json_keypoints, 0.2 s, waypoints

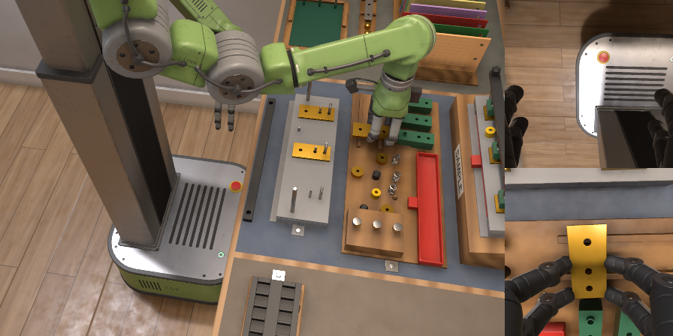R 510 -51 854, 0 0 -100, -1 100 0, 29, tips 18 -23 145, 18 23 145, -18 23 145, -18 -22 145. L 127 180 602, 0 0 -100, 0 -100 0, 126, tips 18 74 147, 18 -74 147, -18 -74 147, -18 74 147. Base. Camera 357 -750 1692, -10 55 -83, 99 17 -1
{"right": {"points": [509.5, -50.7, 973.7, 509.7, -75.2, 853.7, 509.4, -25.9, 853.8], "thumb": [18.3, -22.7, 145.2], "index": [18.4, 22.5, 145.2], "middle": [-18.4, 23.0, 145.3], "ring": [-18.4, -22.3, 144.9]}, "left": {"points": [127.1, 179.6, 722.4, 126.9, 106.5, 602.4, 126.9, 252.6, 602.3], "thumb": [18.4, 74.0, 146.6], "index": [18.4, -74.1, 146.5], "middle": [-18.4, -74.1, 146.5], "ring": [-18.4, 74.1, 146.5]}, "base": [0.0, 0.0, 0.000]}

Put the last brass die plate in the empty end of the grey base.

{"right": {"points": [501.6, -63.0, 1003.1, 501.6, -80.0, 883.0, 501.4, -45.4, 883.1], "thumb": [18.3, 3.3, 132.8], "index": [18.4, -14.6, 126.2], "middle": [-18.4, -14.9, 125.4], "ring": [-18.4, 14.3, 126.2]}, "left": {"points": [127.1, 179.7, 722.3, 126.8, 106.5, 602.4, 126.8, 252.6, 602.3]}, "base": [-0.1, 0.0, 0.000]}
